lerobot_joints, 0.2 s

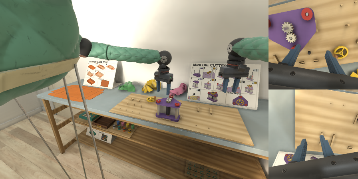R joints 20 60 -28 98 61 -88 2, 686 -567 192, 0 0 -100, -31 95 0, 35. L joints 61 6 -91 82 61 -83 52, 687 -224 144, 0 0 -100, 45 89 0, 67. Torso joints 945. Base. Camera -77 -389 458, 84 41 -36, 42 -91 -5
{"right_j1.pos": 19.9, "right_j2.pos": 60.4, "right_j3.pos": -28.3, "right_j4.pos": 97.6, "right_j5.pos": 61.5, "right_j6.pos": -88.1, "right_j7.pos": 2.1, "right_grip.pos": 32, "left_j1.pos": 61.5, "left_j2.pos": 5.7, "left_j3.pos": -90.6, "left_j4.pos": 82.4, "left_j5.pos": 61.5, "left_j6.pos": -82.7, "left_j7.pos": 51.6, "left_grip.pos": 61, "t1.pos": 945.0, "forward.pos": 0.0, "left.pos": 0.0, "turn_left.pos": 0.0}

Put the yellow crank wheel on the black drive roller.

{"right_j1.pos": 19.9, "right_j2.pos": 60.4, "right_j3.pos": -28.3, "right_j4.pos": 97.6, "right_j5.pos": 61.5, "right_j6.pos": -88.1, "right_j7.pos": 2.0, "right_grip.pos": 32, "left_j1.pos": 62.6, "left_j2.pos": 7.7, "left_j3.pos": -91.6, "left_j4.pos": 81.0, "left_j5.pos": 63.2, "left_j6.pos": -80.5, "left_j7.pos": 40.5, "left_grip.pos": 79, "t1.pos": 944.9, "forward.pos": 0.0, "left.pos": 0.0, "turn_left.pos": 0.0}
